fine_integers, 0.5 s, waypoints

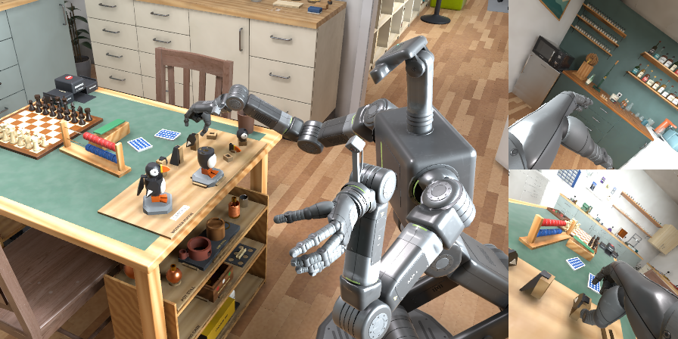R 635 -573 407, 31 -15 -94, 78 -52 34, 34, tips 15 13 125, 15 80 125, 6 44 74, -10 40 66, -22 39 60. L 482 455 728, 97 11 -22, 8 -99 -13, 96, tips 15 12 123, 21 -106 124, 4 -106 125, -13 -107 122, -28 -104 102. Base. Camera 627 1133 1295, -11 -84 -53, -99 12 1
63510,-57340,40733,24964,13577,3025,3403,1472,1291,12455,1501,8028,12542,640,4359,7419,-993,3995,6581,-2162,3926,5958,48211,45524,72835,-23431,344,-18550,9600,1509,1209,12306,2110,-10577,12420,397,-10630,12528,-1254,-10683,12158,-2816,-10445,10217,0,0,0

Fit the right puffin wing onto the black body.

64456,-57854,36933,24965,13579,3029,2482,1472,2091,12455,1501,7228,12542,642,4316,7479,-984,4012,6642,-2142,3927,5962,48208,45584,72799,-23428,366,-18525,9600,1509,1209,12306,2110,-10576,12420,397,-10630,12528,-1254,-10683,12158,-2816,-10445,10217,5,-12,-1
